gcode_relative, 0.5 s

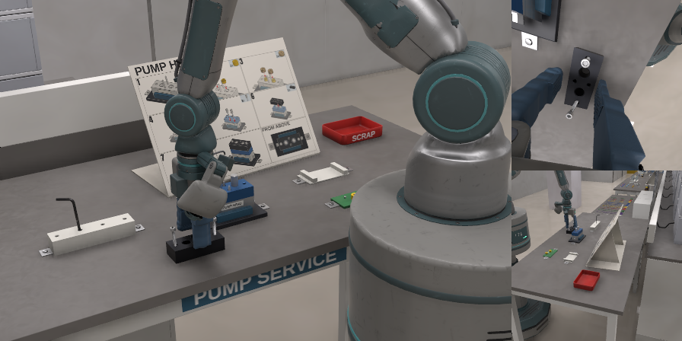R 316 343 38, 1 0 -100, -98 -20 -1, 54. Base. Camera -852 577 675, 88 -26 -39, -29 -95 -3

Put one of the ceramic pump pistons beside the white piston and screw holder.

G91 G1 X52.5 Y-28.2 Z75.3 A0.0 B0.0 C0.0 S35.8
